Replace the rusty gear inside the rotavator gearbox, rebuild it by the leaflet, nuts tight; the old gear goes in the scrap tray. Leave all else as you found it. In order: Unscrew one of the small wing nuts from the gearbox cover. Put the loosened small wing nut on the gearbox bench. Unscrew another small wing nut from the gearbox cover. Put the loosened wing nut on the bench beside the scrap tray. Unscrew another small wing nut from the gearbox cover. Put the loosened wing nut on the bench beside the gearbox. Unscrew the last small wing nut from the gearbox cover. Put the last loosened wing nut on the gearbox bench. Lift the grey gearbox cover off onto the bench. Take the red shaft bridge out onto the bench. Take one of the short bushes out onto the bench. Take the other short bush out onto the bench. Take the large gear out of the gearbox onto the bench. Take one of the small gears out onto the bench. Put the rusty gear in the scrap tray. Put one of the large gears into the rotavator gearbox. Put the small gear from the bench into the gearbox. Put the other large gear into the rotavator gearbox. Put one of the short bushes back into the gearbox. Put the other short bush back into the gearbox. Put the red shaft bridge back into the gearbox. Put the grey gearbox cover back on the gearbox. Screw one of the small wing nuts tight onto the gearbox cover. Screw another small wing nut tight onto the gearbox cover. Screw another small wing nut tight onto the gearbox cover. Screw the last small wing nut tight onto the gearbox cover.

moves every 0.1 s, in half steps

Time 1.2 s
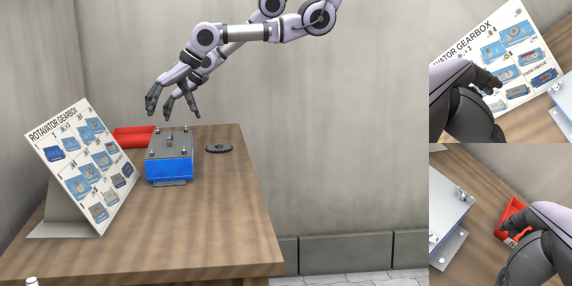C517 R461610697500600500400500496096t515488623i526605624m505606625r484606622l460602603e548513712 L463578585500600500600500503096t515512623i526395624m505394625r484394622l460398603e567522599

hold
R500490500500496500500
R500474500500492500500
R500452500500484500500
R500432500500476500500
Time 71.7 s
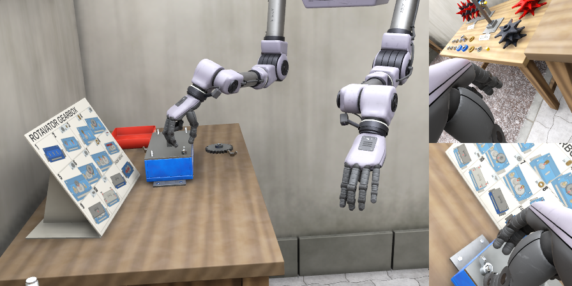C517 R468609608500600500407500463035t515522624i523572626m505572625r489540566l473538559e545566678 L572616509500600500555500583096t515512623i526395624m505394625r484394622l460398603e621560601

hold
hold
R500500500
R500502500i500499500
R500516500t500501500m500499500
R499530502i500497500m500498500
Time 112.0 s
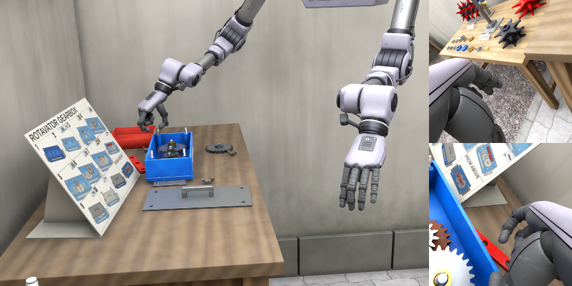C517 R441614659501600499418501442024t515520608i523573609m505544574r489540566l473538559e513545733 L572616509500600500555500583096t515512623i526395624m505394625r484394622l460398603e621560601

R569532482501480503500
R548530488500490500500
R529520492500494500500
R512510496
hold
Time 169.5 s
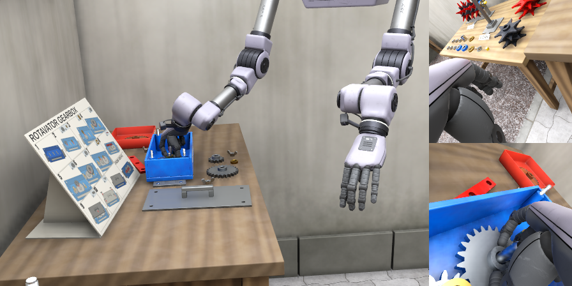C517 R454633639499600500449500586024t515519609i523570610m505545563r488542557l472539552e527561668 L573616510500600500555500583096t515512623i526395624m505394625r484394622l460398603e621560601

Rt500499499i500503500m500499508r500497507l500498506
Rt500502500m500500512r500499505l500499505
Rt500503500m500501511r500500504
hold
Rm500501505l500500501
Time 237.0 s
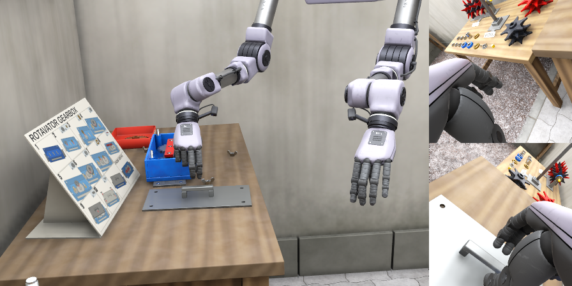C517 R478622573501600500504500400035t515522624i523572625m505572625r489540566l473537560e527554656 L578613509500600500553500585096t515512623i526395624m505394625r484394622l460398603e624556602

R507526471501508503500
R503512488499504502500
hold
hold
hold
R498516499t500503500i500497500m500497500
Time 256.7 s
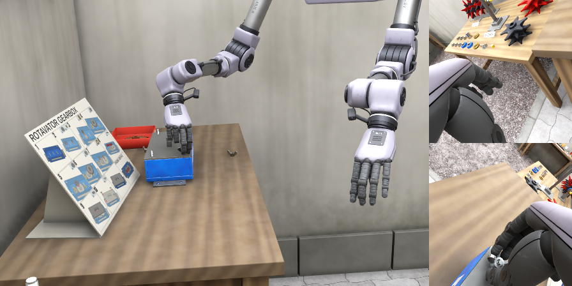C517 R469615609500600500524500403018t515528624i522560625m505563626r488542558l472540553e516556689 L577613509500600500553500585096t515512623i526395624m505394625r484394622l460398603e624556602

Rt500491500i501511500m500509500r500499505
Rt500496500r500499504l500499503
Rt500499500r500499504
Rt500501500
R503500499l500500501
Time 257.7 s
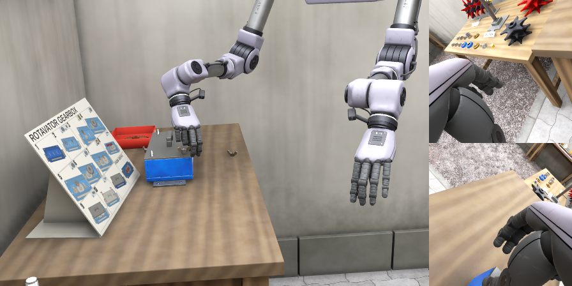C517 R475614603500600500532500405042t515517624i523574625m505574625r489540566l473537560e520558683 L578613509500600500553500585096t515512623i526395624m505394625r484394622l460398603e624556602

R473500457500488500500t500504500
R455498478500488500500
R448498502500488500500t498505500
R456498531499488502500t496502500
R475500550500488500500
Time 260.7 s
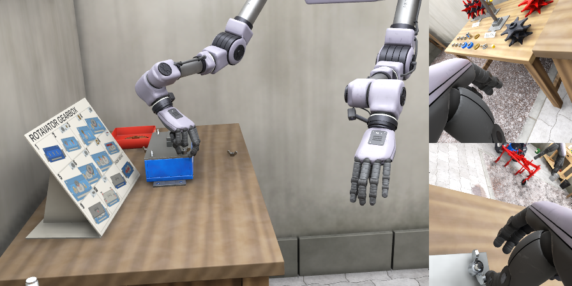C517 R468615604500600500583500445034t515525624i523574625m505574625r489540566l473537560e506546663 L577613508500600500553500585096t515512623i526395624m505394625r484394622l460398603e624556602

R516502553500488500500t499495501
R536502533500488500500t501495501
R541502510501490498500
R517500499501494498500t503499500
R488502504
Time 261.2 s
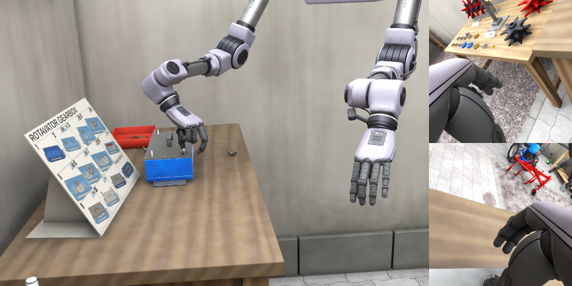C517 R474615611500600500588500453043t513516625i523574625m505574625r489540566l473537560e509551671 L578613509500600500553500585096t515512623i526395624m505394625r484394622l460398603e624556602

R468500501t503503500
R467500493t501502500
R479500491t500502500
hold
hold
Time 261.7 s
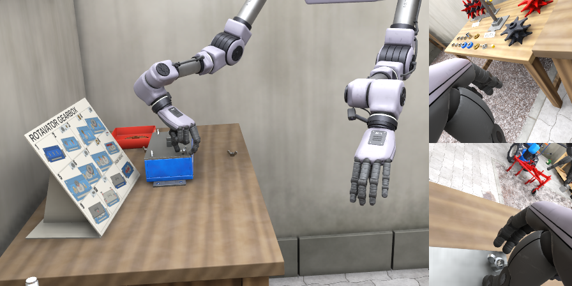C517 R468615610500600500588500453040t515519625i523574625m505574625r489540566l473537560e505547667 L577613509500600500553500585096t515512623i526395624m505394625r484394622l460398603e624556602

Rt500502500i500499500m500498500
Rt500506500i500495500m500495500
Rm500495500
Rt500505500i500495500m500495500
Rt500505500i500495500m500495500
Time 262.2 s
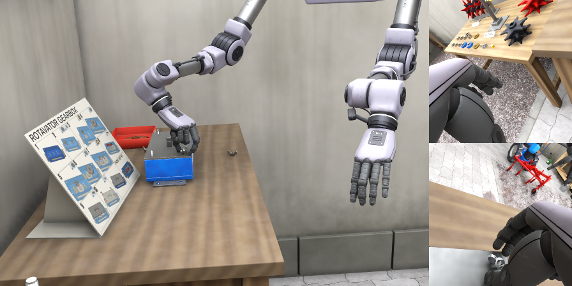C517 R469615610500600500588500453030t515525625i523570625m505569626r489540566l473537560e505547667 L578613509500600500553500585096t515512623i526395624m505394625r484394622l460398603e624556602

R498500499t500505500i500495500m500494500
Rt500505500i500495500m500494500
Rt500505500i500495500m500494500
Rt500505500i500495500m500494500
Rt500505500i500495500m500494500
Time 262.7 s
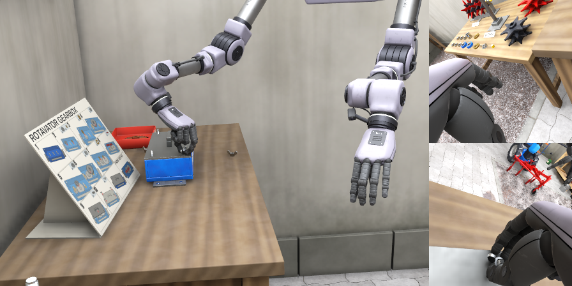C517 R468615610500600500588500453013t515533625i522562625m505560626r489540566l473537560e505547666 L578613509500600500553500585096t515512623i526395624m505394625r484394622l460398603e624556602

Rt500505500i500495500m500494500
Rt500501499i500495500m500499499
Ri500495500
Ri499495500
Rt500503499i500499499m500498499
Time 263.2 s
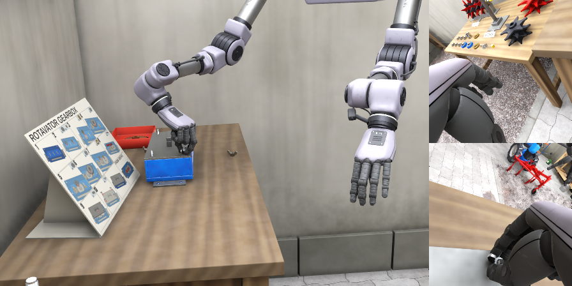C517 R468615610500600500588500453009t515533624i521555626m505559626r489540566l473537560e505547666 L578613509500600500553500585096t515512623i526395624m505394625r484394622l460398603e624556602

Rt502522493i499491496m500489495r500500498l500500499
Rt505538481i499482491m500481490r500500497l500500497
Rm500481490
R501498498500506500500t504535481m500480489r500500497l500500497
R502500497500542500500t504535481i499483492r500500497l500500498
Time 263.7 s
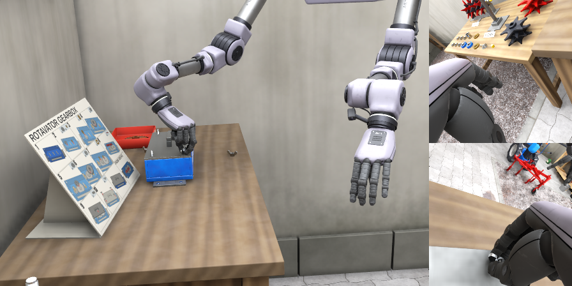C517 R468615611500600500588500452004t516537624i521553625m505558625r489540563l473537557e505547667 L577613509500600500553500585096t515512623i526395624m505394625r484394622l460398603e624556602

R502500497499582502500t504536480i499483491m500479488l500500498
R503500495499600502500t505539478i499481490m500477487r500500497l500500498
R502500494499606502500t507541475m500476486l500501498
R498500492499608502500t509545471i499482491m500473484r500501497l500501498
R495500492497608501500t509546470m500472483l500501498
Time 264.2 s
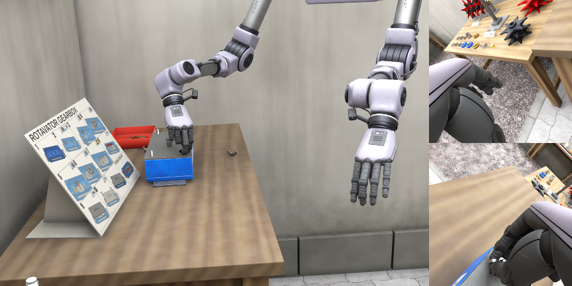C517 R469616610500600501522501402001t514537624i521548623m505559625r488541558l473538553e517556690 L578613509500600500553500585096t515512623i526395624m505394625r484394622l460398603e624556602

R493500493499606502500t509546469r500501498l500501498
R494500491499604502500i499489494m500471482r500501498
R493500493499590502500
R491500496501576503500t514547469i500494496m500471483r500501499l500501499
R488500497502570501500t517547468i500498498m500472483
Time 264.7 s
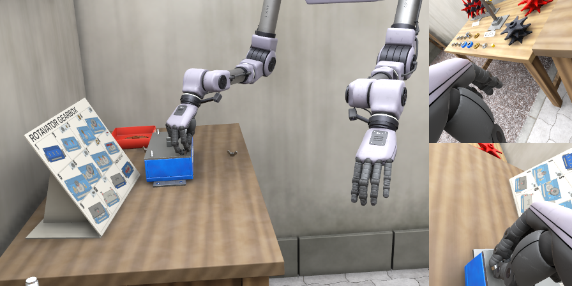C517 R470615608501600499441500419000t508536623i520541620m505560626r488542556l472539551e536563689 L578613509500600500553500585096t515512623i526395624m505394625r484394622l460398603e624556602

R488500500502568501500
R488500500503568502500
R487500501503566502500t518547468i500497499
R489500502502542501500
Rt520548467i500498499m500471482
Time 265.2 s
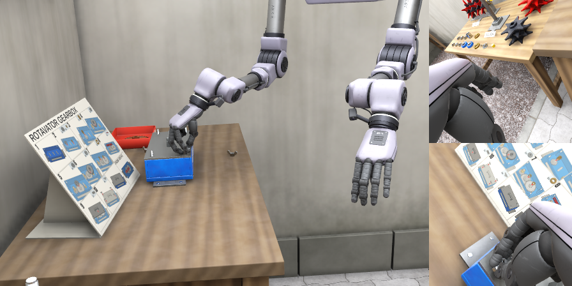C517 R469615607500600498408499460000t506537623i520542620m505561626r488543556l472540551e544563680 L578613508500600500553500585096t515512623i526395624m505394625r484394622l460398603e624556602

R490500505
R490500505504504500500t521548467
hold
Rt522548466i500499499
Rt518541477i500499500m500477487
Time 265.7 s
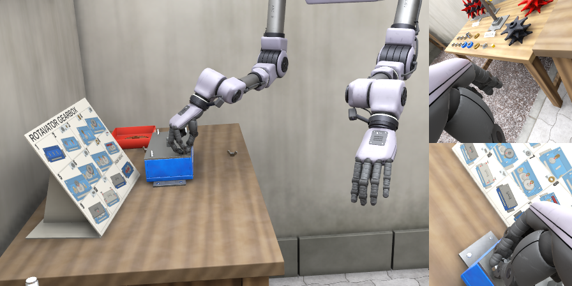C517 R469615608500600499408499461000t508536623i520542620m505561626r488543556l472540551e544563680 L578613508500600500553500585096t515512623i526395624m505394625r484394622l460398603e624556602

Rt506515496i500499500m500491497
Rt499500500i500499500m500500501
Rt499500500i500501500m500501500
Rt500501499
Rt501502499i500502500m500502500
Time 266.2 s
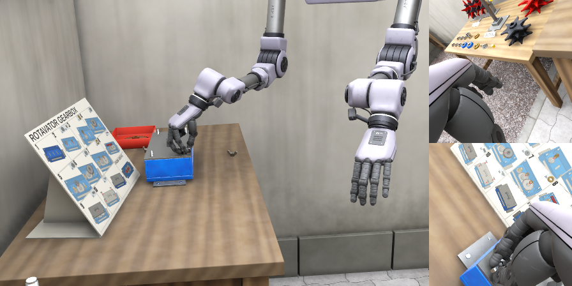C517 R468615607500600499408500462005t506532624i520542620m505561626r488543556l472540551e544563679 L578613508500600500553500585096t515512623i526395624m505394625r484394622l460398603e624556602

Rt501500499i500504501m500504500
Rt504496499i501514502m500507499r500499503l500499502
Rt507493500i502525505m500511499r500498506l501498505
Rt509489500i503534505m500513498r500498508l501498506
Rt507492501i503528503m500507500l500499505
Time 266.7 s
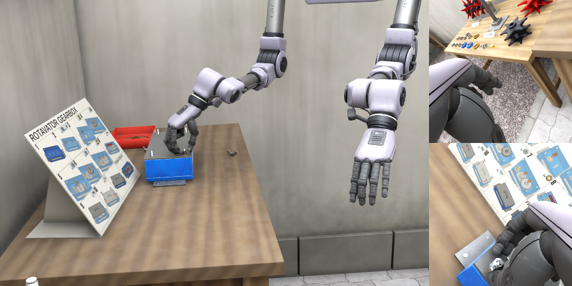C517 R468615608500600500407500462024t511527623i522560623m505571625r488541560l473538554e544563679 L577613509500600500553500585096t515512623i526395624m505394625r484394622l460398603e624556602

Rt502497500i501508501m500501500r500500504l500500504
Rt500500501i500497501m500497501
Ri499493501m500496501r500500502
Rm500497500l500500501
Rt500501500
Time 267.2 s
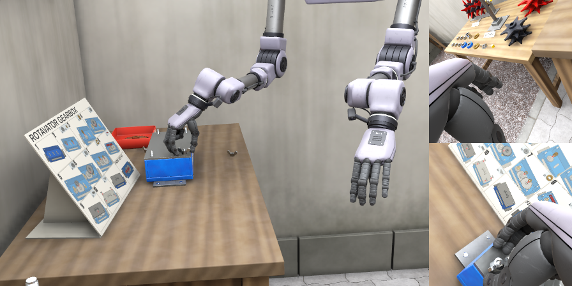C517 R468615608500600500407500462035t515521625i523572626m505572626r489540566l473538559e544563679 L578613509500600500553500585096t515512623i526395624m505394625r484394622l460398603e624556602

hold
hold
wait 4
R498482506t500499500i500501499m500501500
R492464516
R475458546500496500500i500501500
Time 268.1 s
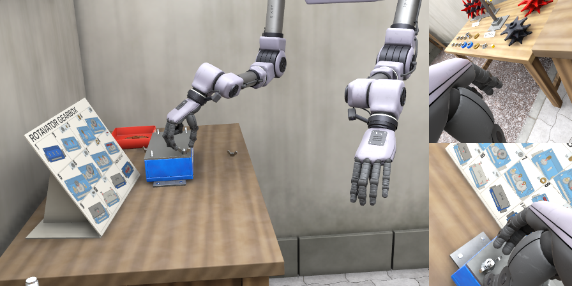C517 R466610611500600500407500462036t515521624i523572625m505572625r489540566l473538560e543563681 L578613508500600500553500585096t515512623i526395624m505394625r484394622l460398603e624556602

R458460575500494500500
R447468597500492500500
R441478605500490500500
R442488608500488500500
R442492608500488500500
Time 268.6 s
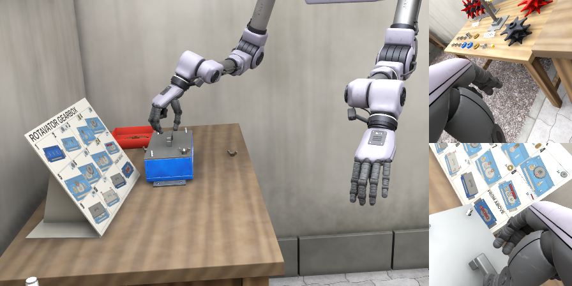C517 R452604637499600500411499454036t515521624i523573625m505572625r489540566l473538560e527557710 L577613509500600500553500585096t515512623i526395624m505394625r484394622l460398603e624556602

R441496610501488498500
R438500610501488498500
R440500607500488500500
R441500610500486500500
R440506611500486500500
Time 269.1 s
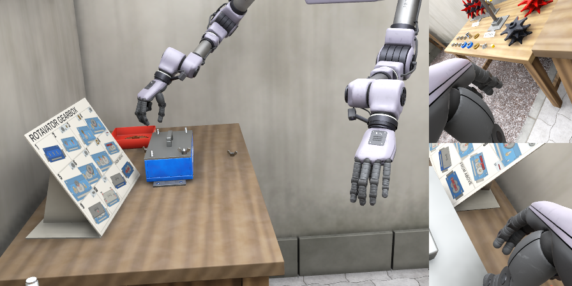C517 R438604663500600500417500445036t515521624i523573625m505572625r489540566l473538560e505530739 L578613509500600500553500585096t515512623i526395624m505394625r484394622l460398603e624556602

R441518605500486500500
R450548589500488500500
R462578566499490502500
R482594536499494502500
R496592509500496500500
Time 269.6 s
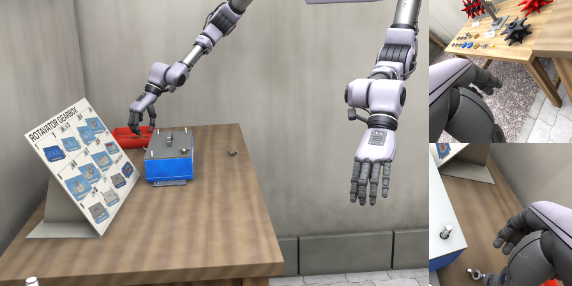C517 R426621684500600500423500436036t515521624i523573625m505572625r489540566l473538560e504529738 L578613509500600500553500585096t515512623i526395624m505394625r484394622l460398603e624556602

R502572497500496500500
R500546496
R500520500
hold
hold
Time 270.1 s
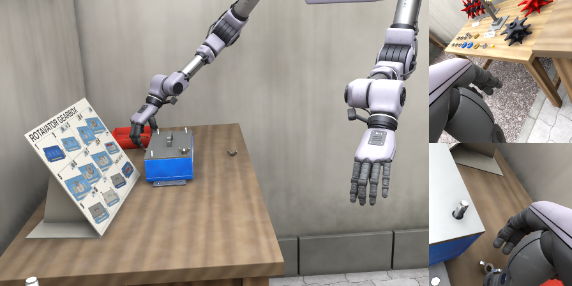C517 R427630684500600500424500435036t515521624i523573625m505572625r489540566l473538560e506538730 L578613509500600500553500585096t515512623i526395624m505394625r484394622l460398603e624556602

hold
R499516502501482498500t500504500i500496500m500497500
R501530503501466498500i500498500m500499500
R499528497499472502500t500501500i500499500
R499524497t500502500i500497500m500497500
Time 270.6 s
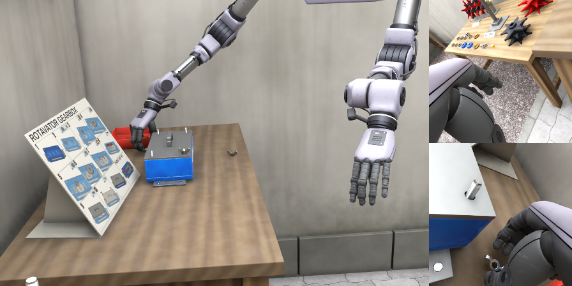C517 R427635684500600499436499424032t515524624i523570625m505571625r489540566l473538560e503538725 L577613509500600500553500585096t515512623i526395624m505394625r484394622l460398603e624556602

R503518499t500504500i500495500m500495500
hold
Rt500505500i500495500m500495500
Rt500505500i500495500m500495500
R500500500500498500500i500495500m500495500
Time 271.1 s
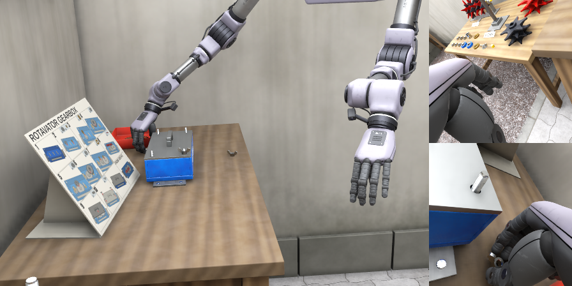C517 R427636684500600500436500423017t515530625i522562625m505563625r489540566l473538560e503539723 L578613509500600500553500585096t515512623i526395624m505394625r484394622l460398603e624556602

Rt500504500i499495500m500495500
Rt500505500i499495500m500495500
Rt500505500i499494500m500495500
Rt500503500i499494500m500498500
Rt500500499i499494500m500501500
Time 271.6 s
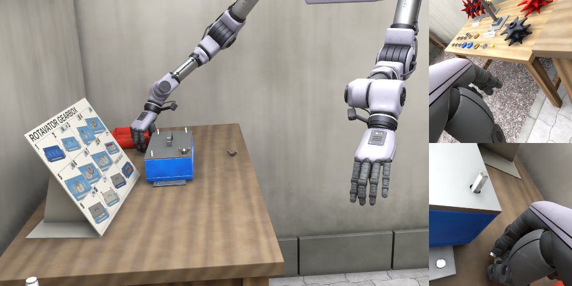C517 R427636684500600500436500423009t515533625i521556626m505558626r489540566l473538560e503539723 L578613509500600500553500585096t515512623i526395624m505394625r484394622l460398603e624556602

Rt500507498i500497499m500497499
Rt501512496i500496497m500494497r500500497l500500498
Rt501513496
R500498500m500494497r500500497l500500497
R501488498t501511497i500496499r500500497
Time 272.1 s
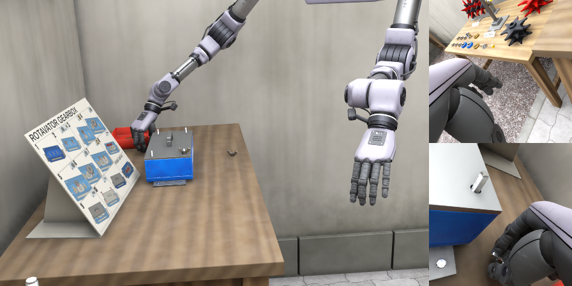C517 R427636684500600500436500423006t515535624i521555625m505558625r489540563l473538557e503539723 L578613509500600500553500585096t515512623i526395624m505394625r484394622l460398603e624556602

R501474498m500493497l500500498
R502454489500496500500r500500497l500500498
R504436476500488500500i500495498r500500497l500500498
R506416461500482500500t501511497l500500498
R510404452500480500500t501513496i500494498m500492497r500501497l500501498
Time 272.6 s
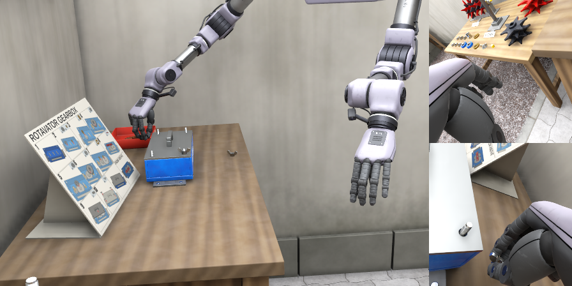C517 R428623679499600500442500418006t515535624i521554625m505558625r489540559l473538554e501531733 L578613509500600500553500585096t515512623i526395624m505394625r484394622l460398603e624556602

R514404438501478498500t501515495m500491496l500501498
R519416427499476497500l500501498
R523434410498464499500r500501499
R523452398500452500500l500501499
R524476394500450500500
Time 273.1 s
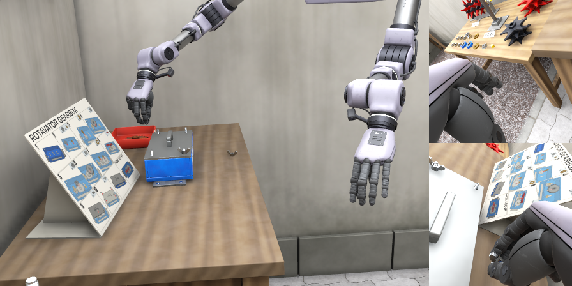C517 R433602655499600501473500404006t515536624i521554625m505558625r488542556l472539551e494523733 L577613509500600500553500585096t515512623i526395624m505394625r484394622l460398603e624556602

R524490389498448499500
R525502388499448497500
R525508388500452500500
R526516386500464500500
R526522390500478500500
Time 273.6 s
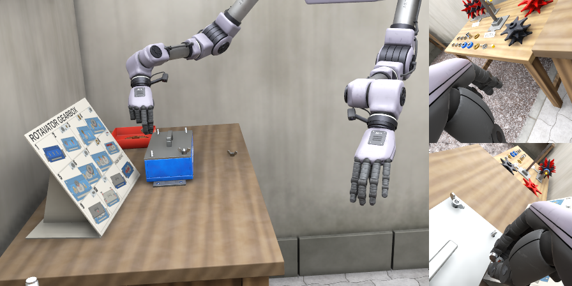C517 R440604626500600500513500401006t515536624i521554625m505558625r488542556l472540551e496542703 L578613509500600500553500585096t515512623i526395624m505394625r484394622l460398603e624556602

R524524401500486500500
R518524417500488500500
R511518443502492501500
R508512462502496501500
R504506483
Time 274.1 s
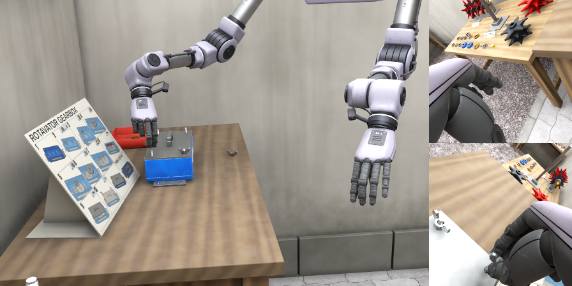C517 R444608608500600500521500402006t515536624i521554625m505558625r488542556l472540551e499545679 L578613509500600500553500585096t515512623i526395624m505394625r484394622l460398603e624556602

hold
hold
hold
hold
R501506503
R501512503
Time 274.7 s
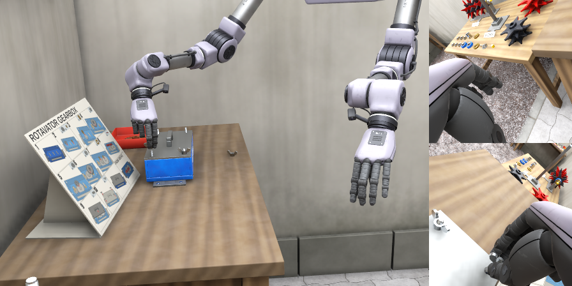C517 R444609609500600500520500402006t515536624i521554625m505558625r488542556l472540551e500546678 L577613509500600500553500585096t515512623i526395624m505394625r484394622l460398603e624556602

R501514503
R500510500
R500512500
R500514500
R500516500
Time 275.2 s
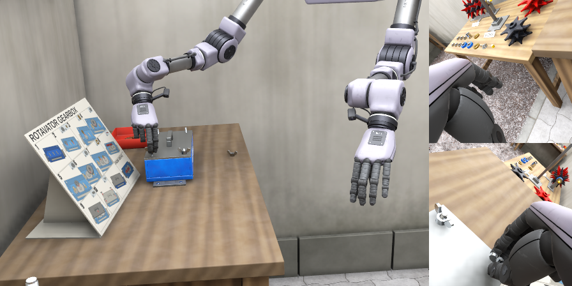C517 R444613609500600500520500402006t515536624i521554625m505558625r488542556l472540551e500546677 L578613509500600500553500585096t515512623i526395624m505394625r484394622l460398603e624556602

R500516500
R500510500
hold
hold
R499502497500546500500t502522492i499490496m500487494
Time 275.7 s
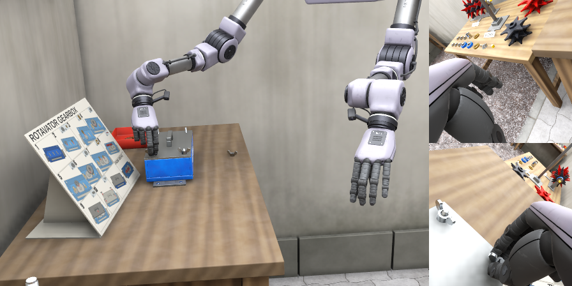C517 R444615609500600501517501402005t516536624i521554625m505558625r488542556l472540551e500545676 L577613509500600500553500585096t515512623i526395624m505394625r484394622l460398603e624556602

R499502494500588500500t503532485i499484493m500482490
R499500494499590502500t503533484m500482490
R498500496499570502500t504533484m500481490r500501500
R497500498499560502500
R497500498499556502500t503526489i499490495m500486493
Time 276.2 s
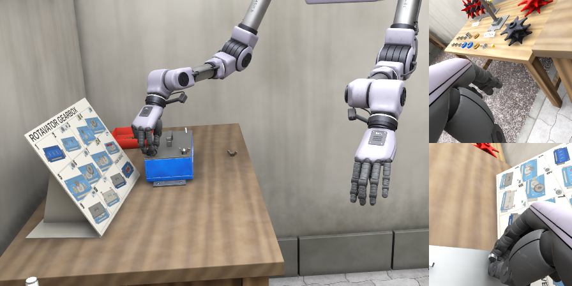C517 R444615608500600500450500414004t515536624i521552625m505558625r488543556l472540551e513555683 L578613509500600500553500585096t515512623i526395624m505394625r484394622l460398603e624556602

R497500498499534502500t501509497i500496499m500495498r500499500
Rt500499500i500501500m500500499
R498500499500502500500m500501500
Ri500501500
Rt500500499i500501500m500501500
Rt500498500i500504500m500503500
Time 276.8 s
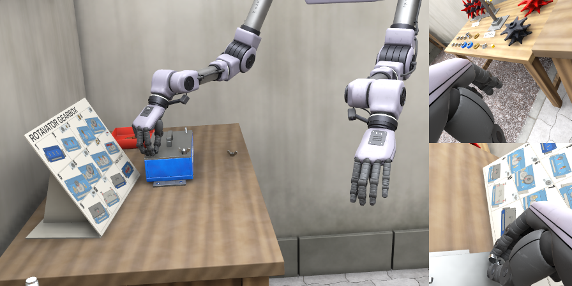C517 R444615607500600500441500419009t515533624i521554625m505560625r488542556l472540551e516556682 L578613509500600500553500585096t515512623i526395624m505394625r484394622l460398603e624556602

Rt500494500i501511500m500507500r500499503l500499502
Rt501490500i502516500m500510500r500499505l500499504
Rt500490500i501514500m500511500r500499505l501498505
Rt500492500i501510500m500509500r500499506l500499505
Rm500505500r500499505l500499504
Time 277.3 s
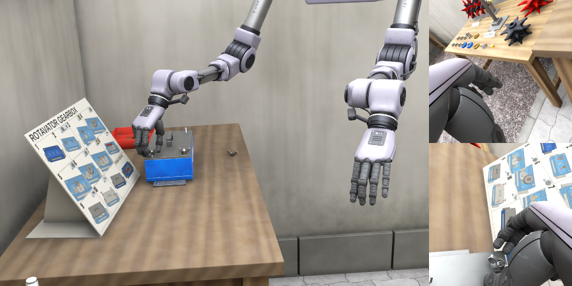C517 R444615607500600500441500419037t515521624i523572625m505573625r489540563l473538557e516556682 L578613509500600500553500585096t515512623i526395624m505394625r484394622l460398603e624556602

hold
Rr500500502
Rl500500501
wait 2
R506500480500496500500
R509498460500490500500
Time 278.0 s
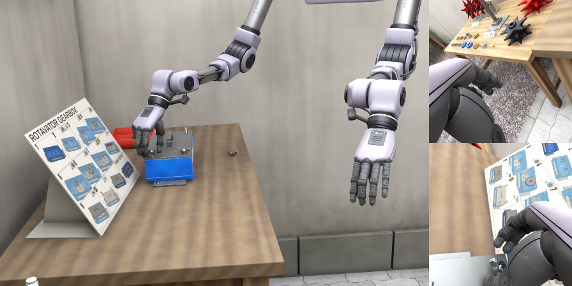C517 R444615605500600500443500418039t515520625i523574625m505574625r489540566l473537560e516556681 L578613509500600500553500585096t515512623i526395624m505394625r484394622l460398603e624556602

R498496448500488500500
R478498453500488500500
R459498471500488500500
R451498492500488500500t500504499
R455498521500488500500
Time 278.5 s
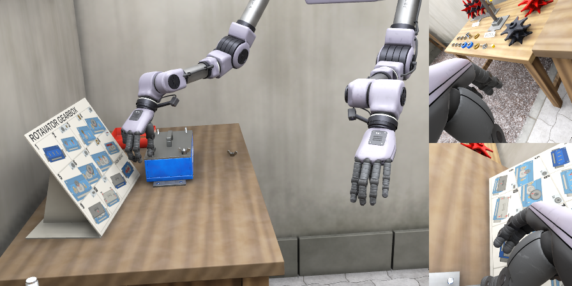C517 R437615597500600500453500412040t517518624i523574625m505574625r489540566l473537560e510550669 L578613508500600500553500585096t515512623i526395624m505394625r484394622l460398603e624556602

R470498543499488502500t498505499
R496502554502488501500
R523504553502488501500t497499500
R546504532500488500500t498497501
R557504511501488498500t499495501
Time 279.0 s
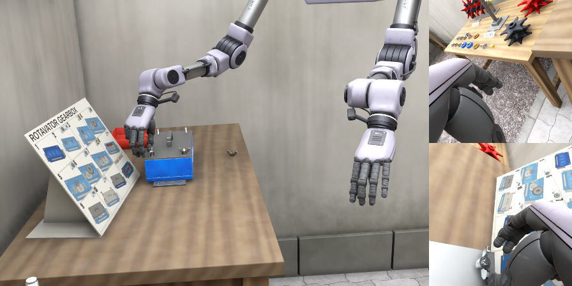C517 R440614608499600500463500407035t513523624i523574625m505574625r489540566l473537560e509552680 L577613509500600500553500585096t515512623i526395624m505394625r484394622l460398603e624556602

R551504480499488497500t501495501
R536502459498488499500t502496501
R510500447500488500500
R486500448500488500500t503501500
R463498464500488500500
